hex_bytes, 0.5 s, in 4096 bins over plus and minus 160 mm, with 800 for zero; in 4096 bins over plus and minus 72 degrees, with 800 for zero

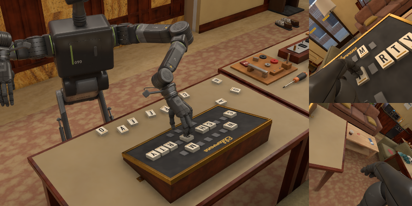R -572 780 1234, 0 100 0, 22 0 -97, 96, tips 15 -12 123, 21 106 124, 4 106 125, -13 107 122, -28 104 102. L 104 912 1175, 10 98 -15, -61 18 77, 63, tips 15 -6 124, 23 -84 124, 6 -84 124, -10 -40 66, -22 -39 60. Base. Camera 996, 0 55 83, 100 0 0

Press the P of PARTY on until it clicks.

80D82E80F8047FE8000008008008008008008008008008008008008008008008007CE9B55BF7DC80283C4548008008007FC7F78097FE7F87FD8008008008008008008087FF7FE
